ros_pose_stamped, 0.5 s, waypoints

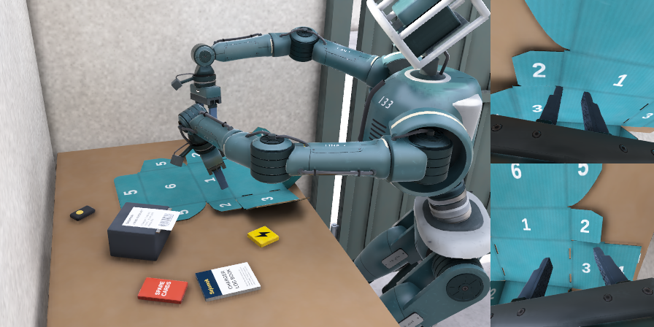R 597 -205 113, -7 14 -99, 64 -75 -15, 66. L 512 13 54, -27 -25 -93, 46 -88 11, 31. Base. Camera 273 1229 756, 13 -88 -47, -99 -15 1
right_pose: {position: {x: 0.5966, y: -0.2046, z: 0.1132}, orientation: {x: -0.936, y: -0.343, z: 0.009, w: 0.077}}
right_gripper: {position: 0.0656}
left_pose: {position: {x: 0.5124, y: 0.0129, z: 0.0537}, orientation: {x: 0.957, y: 0.222, z: -0.162, w: 0.095}}
left_gripper: {position: 0.0306}
base: {forward: 0.0000, left: 0.0000, turn_left: 0.000}

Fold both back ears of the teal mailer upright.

right_pose: {position: {x: 0.5729, y: -0.2157, z: 0.1331}, orientation: {x: -0.861, y: -0.508, z: -0.001, w: 0.014}}
right_gripper: {position: 0.0782}
left_pose: {position: {x: 0.5085, y: 0.0123, z: 0.0329}, orientation: {x: 0.924, y: 0.223, z: -0.300, w: 0.077}}
left_gripper: {position: 0.0120}
